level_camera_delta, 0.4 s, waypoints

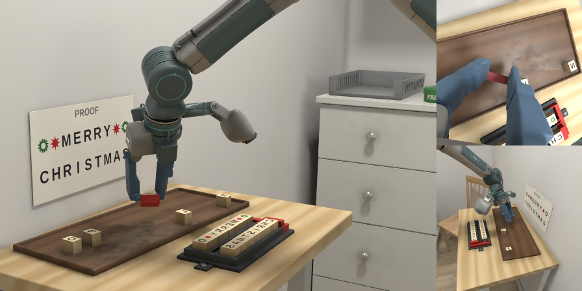R -110 322 1163, -11 90 42, 93 -6 37, 34. Camera 394, 0 20 98, 100 -1 0

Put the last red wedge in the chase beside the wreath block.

R623500495504564493492
